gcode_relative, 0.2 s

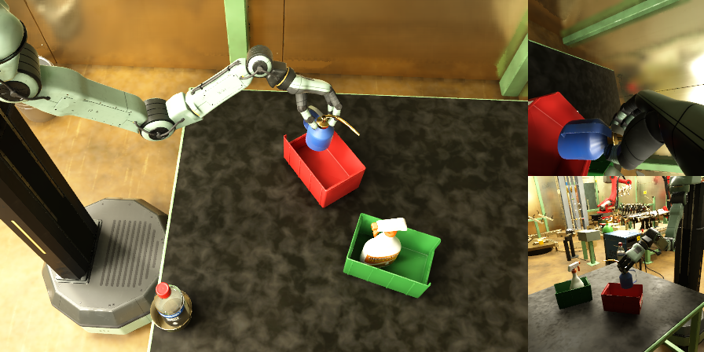R 815 137 259, 33 -53 -78, 91 40 11, 30, tips 20 30 148, 29 82 151, 5 77 149, -16 73 145. Camera 712 -777 1552, -4 49 -87, 100 6 -1

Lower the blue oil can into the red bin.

G91 G1 X0.0 Y0.0 Z0.0 A0.0 B0.0 C0.0 S15.4
M100 (thumb) 1.5 -0.1 -0.9
